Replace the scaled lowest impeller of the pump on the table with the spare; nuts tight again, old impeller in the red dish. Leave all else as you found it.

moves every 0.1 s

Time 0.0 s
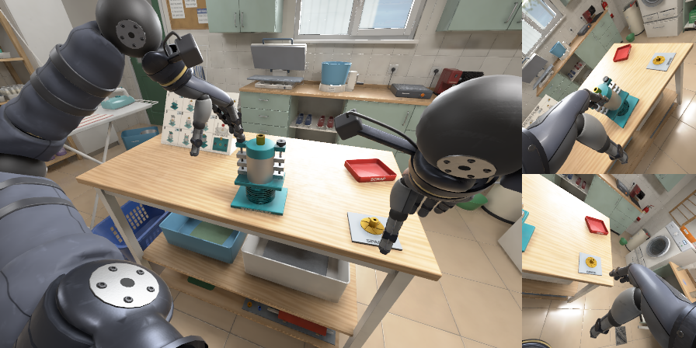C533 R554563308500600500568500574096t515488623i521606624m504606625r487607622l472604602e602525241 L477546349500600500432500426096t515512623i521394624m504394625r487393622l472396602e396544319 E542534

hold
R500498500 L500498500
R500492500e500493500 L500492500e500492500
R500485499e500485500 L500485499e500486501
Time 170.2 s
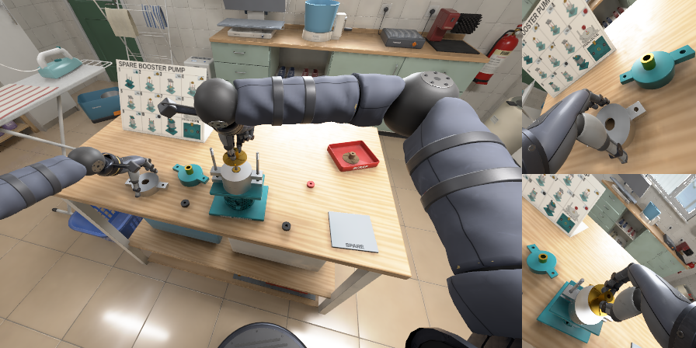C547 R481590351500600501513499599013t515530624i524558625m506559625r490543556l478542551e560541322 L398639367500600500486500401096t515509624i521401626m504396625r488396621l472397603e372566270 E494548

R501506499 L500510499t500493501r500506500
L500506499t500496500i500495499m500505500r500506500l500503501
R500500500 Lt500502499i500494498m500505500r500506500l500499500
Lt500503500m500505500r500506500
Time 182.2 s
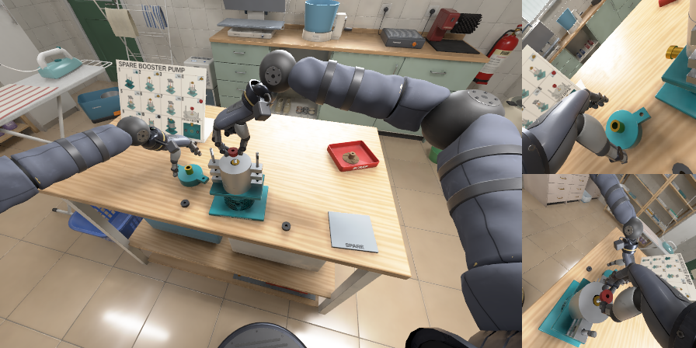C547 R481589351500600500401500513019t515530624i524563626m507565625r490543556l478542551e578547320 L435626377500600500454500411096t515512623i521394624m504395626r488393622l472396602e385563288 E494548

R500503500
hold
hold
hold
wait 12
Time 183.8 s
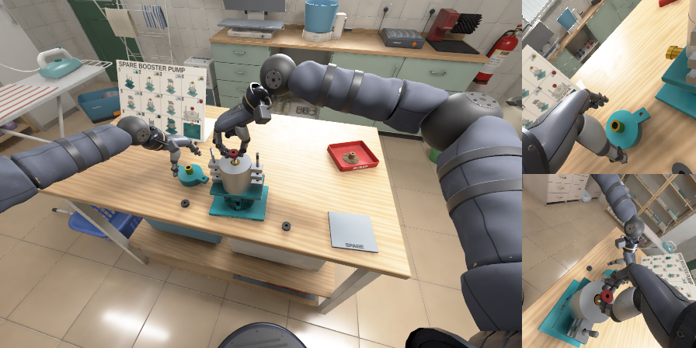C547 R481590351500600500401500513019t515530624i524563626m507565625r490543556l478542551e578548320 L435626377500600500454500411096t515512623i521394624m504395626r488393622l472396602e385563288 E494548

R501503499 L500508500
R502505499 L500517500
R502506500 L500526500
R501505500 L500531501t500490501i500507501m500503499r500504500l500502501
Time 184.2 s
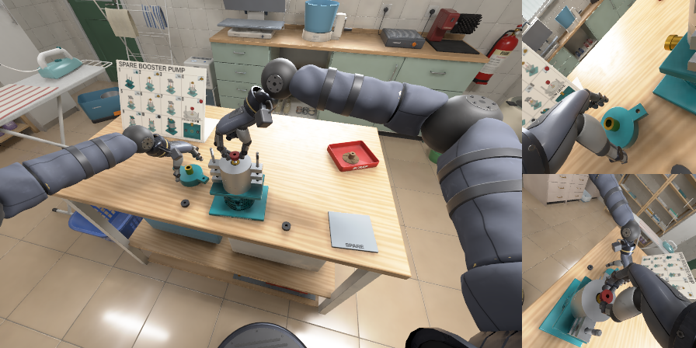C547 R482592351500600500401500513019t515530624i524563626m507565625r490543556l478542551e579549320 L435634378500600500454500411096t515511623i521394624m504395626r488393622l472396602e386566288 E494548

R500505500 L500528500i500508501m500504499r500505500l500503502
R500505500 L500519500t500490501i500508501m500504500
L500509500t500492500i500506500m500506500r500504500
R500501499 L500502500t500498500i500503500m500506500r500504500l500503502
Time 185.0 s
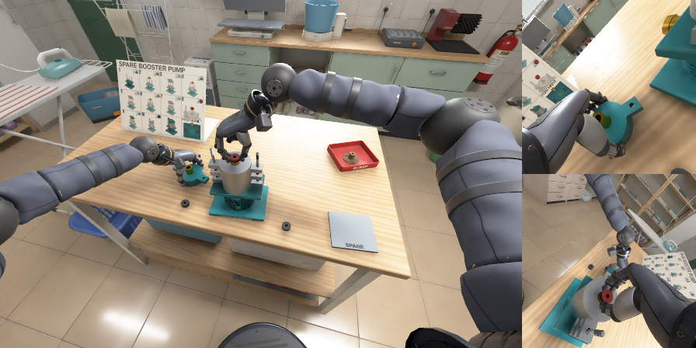C547 R482594351500600500401500513019t515530624i524563626m507565625r490543556l478542551e579550320 L435641378500600500454500411084t515501624i521403625m504402625r488406622l472406607e388571288 E494548

Lt500479500i499511501m500505500r500501500
Lr500502500
Lm500505500
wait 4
L500500501
Rt503515496i498490497
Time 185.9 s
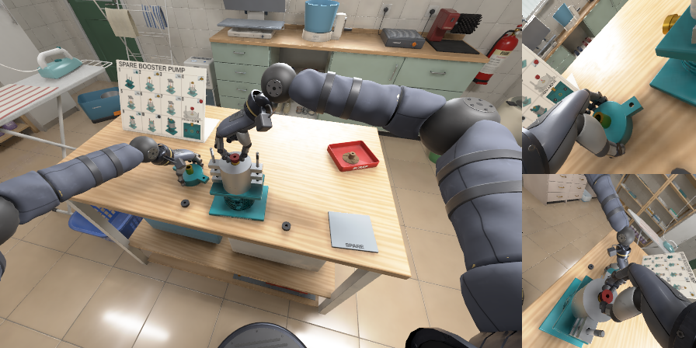C547 R482594351500600500401500513019t515530624i524563626m507565625r490543556l478542551e579550320 L435641378500600500454500411083t515500624i521403625m504402625r488406622l472407608e388571289 E494548

hold
hold
Rt503521493i498488496m499490496
R500501500t503522493i498487496
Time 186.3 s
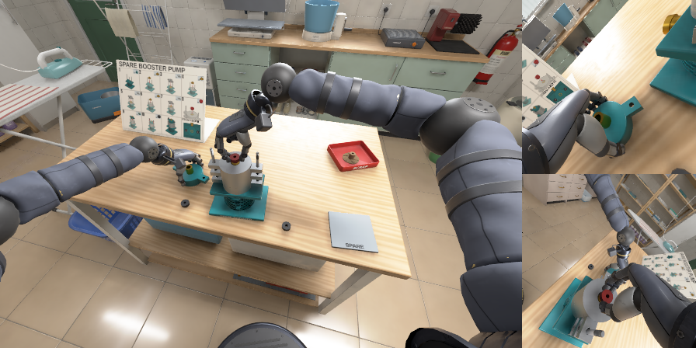C547 R482594351500600500401500513019t516530624i524563626m506564625r490543556l478542551e579550320 L435641378500600500454500411083t515500624i521403625m504402625r488406622l472407608e388571289 E494548

R500502500m499490496
R500502500500503500500
R500501500500517500500
R501501499500532500500
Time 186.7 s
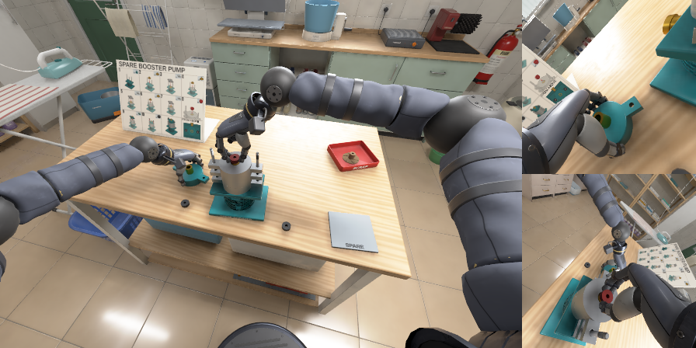C547 R482595351500600500405500530018t515530624i524562626m506564625r490543556l478542551e580548319 L435641378500600500454500411083t515500624i521403625m504402625r487406622l472407608e388571289 E494548

R501501499500539500500
R500501499500541500500
R500501499500543500500
R500501499500547499500
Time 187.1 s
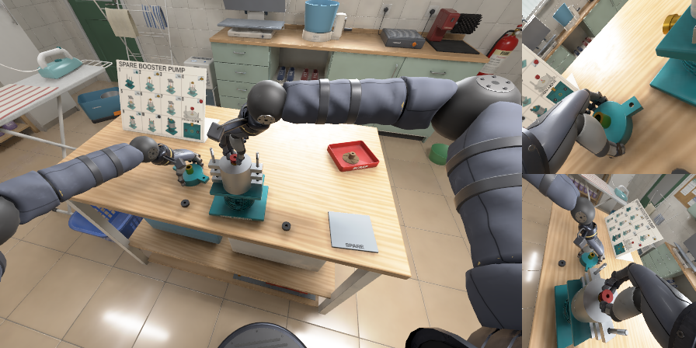C547 R481595351499600500441500580018t515530624i524562626m506565625r490543556l478542551e578541319 L435641378500600500454500411083t515500624i521403625m504402625r487406622l472407608e388571289 E494548

R500501499500550499500
R499501499500551499500 Lt499481500
R499501499500551499500
R499501499500551499500e452496503
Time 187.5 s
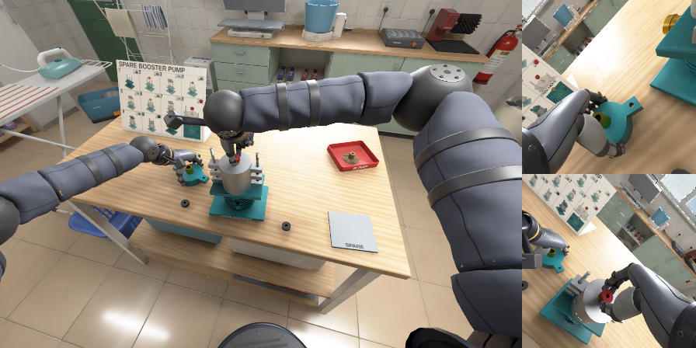C547 R481595351499600500512500599018t515530624i524562626m506565625r490543556l478542551e562539322 L435641378500600500454500411083t515500624i521403625m504402625r487406622l472407608e388571289 E494548

R499501499500546499500t502515495i498491497m500492497
R500500498500527499500t500504499i499497499m500498499
R500500498499504499500t500499500i500501500m500501500
R500501499499476500500t501498500i500502500m500502500
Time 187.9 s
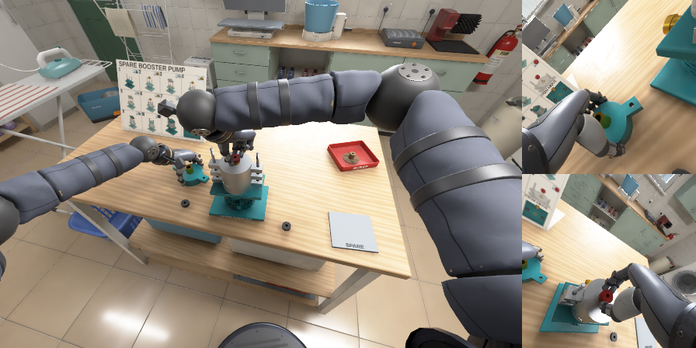C547 R481595351500600500538500593021t515529624i524564626m506567625r490543556l478542551e551538322 L435641378500600500454500411083t515500624i521403625m504402625r487406622l472407608e389571289 E494548

R500501499499455500500t501497500i500503500m500503500e540498499
R501500499500447500500t500495500i500505500m500504500
R501499500500445500500t500495500i500507499m500506500r500499502l500499501
R501499500500447500500i499505499m500503500r500498506l501498505e543508493
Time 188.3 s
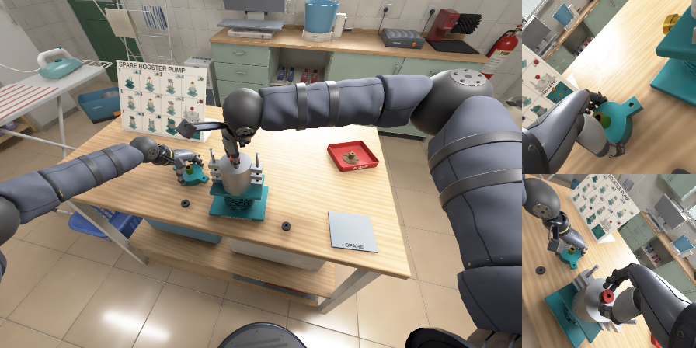C547 R481595350500600499461501592032t515524624i524570625m506572625r490543557l478541551e569540321 L434641378500600500454500411083t515500624i521403625m504402625r487406622l472407608e388571289 E494548

R501499501500450501500t500498500i499502500m501500500r500498504l500498504e534501492
R500499501500454501500m500498500r500498506l501499506
R500498501501458501500m500499500r500499505l500499504
R500499501500460501500r500499505l501500504
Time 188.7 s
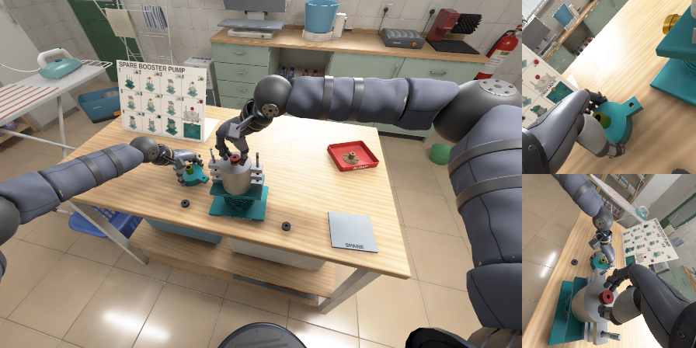C547 R481595350501600500412500548033t515523624i523571626m506571625r490540564l479539558e580542319 L435642378500600500454500411083t515500624i521403625m504402625r487406622l472407608e388571289 E494548

R500500501500461501500r500500502l500500502
R500500501500461501500r500500501e492534505
R500500501500459500500e481542506
R501500501500453500500
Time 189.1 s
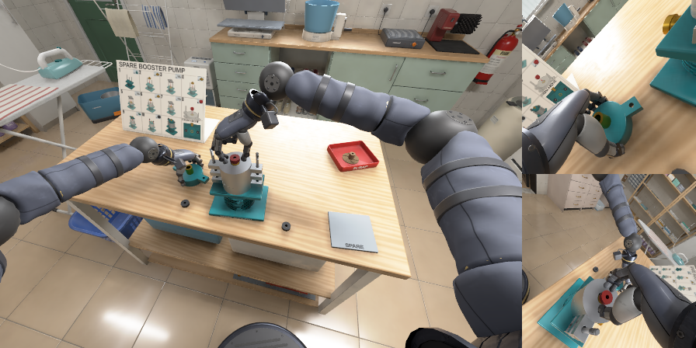C547 R481595351500600500400500498033t515523624i523571626m506571625r490540566l478539559e576556320 L434642378500600500454500411083t515500624i521403625m504402625r487406622l472407608e388571289 E494548

R500500500500448500500t500505500i500494500m500495500
R499499500500446500500
R499500500501445499500i500494500m500495500
R499500500501444499500t500499500i500493500m500495500
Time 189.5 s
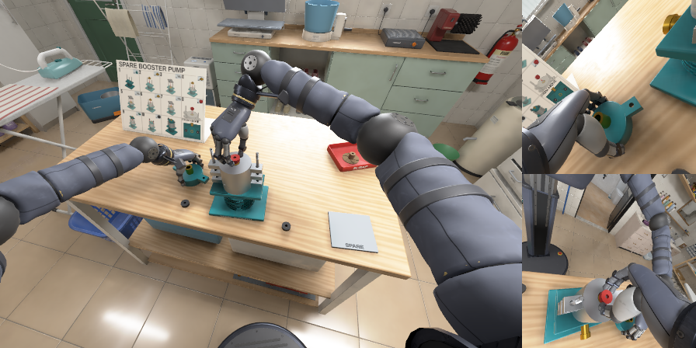C547 R481595351499600500432499427024t515527624i523566626m506566625r490540566l478539559e556559323 L435642378500600500454500411083t515500624i521403625m504402625r487406622l472407608e388571289 E494548

R500499499500450499500i500494500m500495500
R500499499500470499500i500499499m500495500
R501499500501495499500m500495500
R501500501501524499500m500495500e528503504
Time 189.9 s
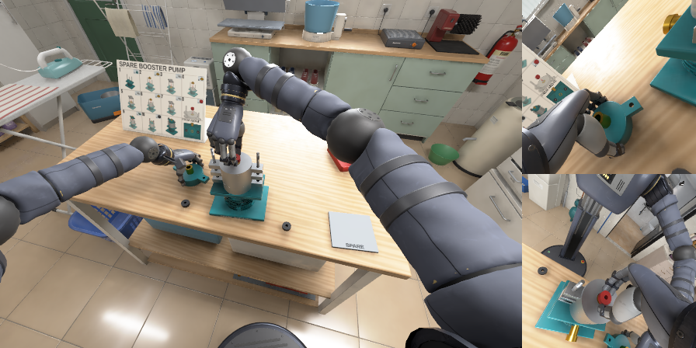C547 R481595351499600500466499406024t516524625i524563625m506561626r490540566l478539559e541556322 L435642378500600500454500411083t515500624i521403625m504402625r487406622l472407608e389571289 E494548

R502500502501545499500t499503499i500498500m500499499
R502500501500554499500t500512498i499494499m500495497r500500499l501500499
R502500501500556500500t501520495i499489497m499491495r500500497l501500497e560507497
R501500501500556500500t503523493i498488496m499488494
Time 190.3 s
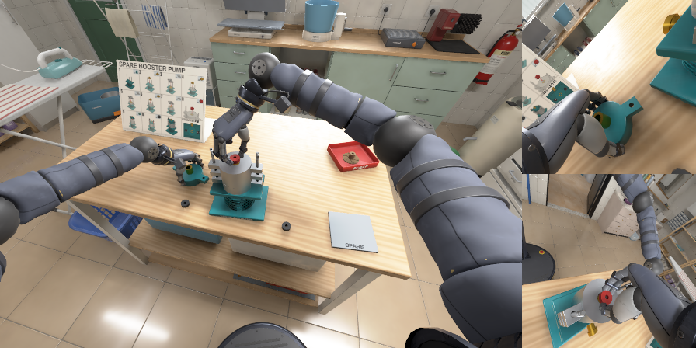C547 R481595351501600500409501458019t514528624i524562625m506562626r490540564l479539557e563559323 L434641378500600500454500411083t515500624i521403625m504402625r487406622l472407608e388571289 E494548

R501500500500554501500r500500497
R501500499501549501500i498487496m500487495r500500497l500500498e537487492
R501499499501545501500l500500498
R501500499500544500500r500500497l500501498
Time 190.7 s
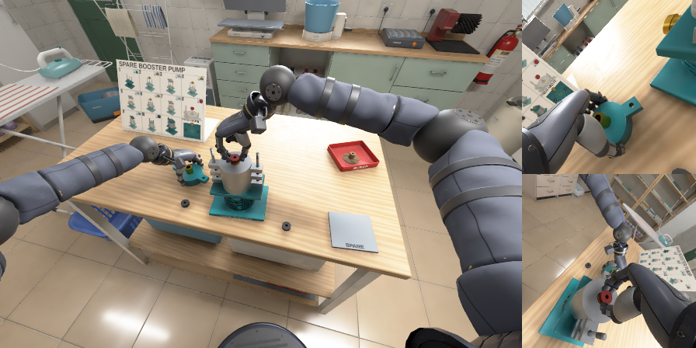C547 R481594351500600500402500520018t513528624i524562625m507562626r490540561l479539555e579555320 L435641378500600500454500411083t515500624i521403625m504402625r487406622l472407608e388571288 E494548

R500500499500543500500e505491499
R500500499500543500500t506521494m498486494r500501497l500501498
R500500498500546500500
R500500498501549500500
